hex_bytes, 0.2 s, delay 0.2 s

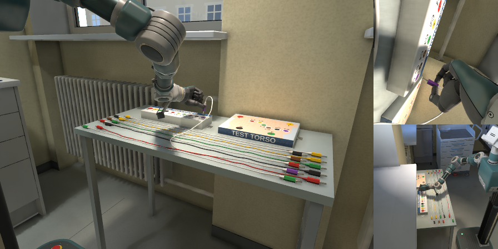R 85 249 973, 93 38 2, -2 0 100, 1, tips 18 35 106, 19 57 108, 6 46 62, -10 43 55, -22 43 50. Base. Camera 338, 0 32 95, 100 -1 0

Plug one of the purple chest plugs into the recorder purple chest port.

7F58087F9800800800FFF800800800800800800800800800800800800800800800800800800
